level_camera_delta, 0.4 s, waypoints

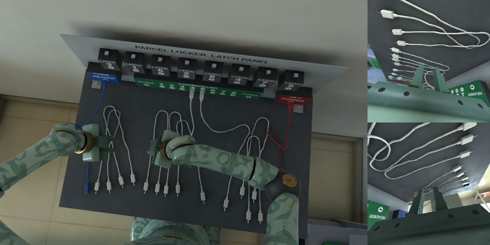R -107 1082 141, -50 85 15, -27 1 -96, 25. L -234 1080 150, 52 85 5, -7 -2 100, 25. Base. Camera 1203, 0 98 21, 100 0 0

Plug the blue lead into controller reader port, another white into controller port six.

R480520440499431500500 L480520430498569500500 B500500500
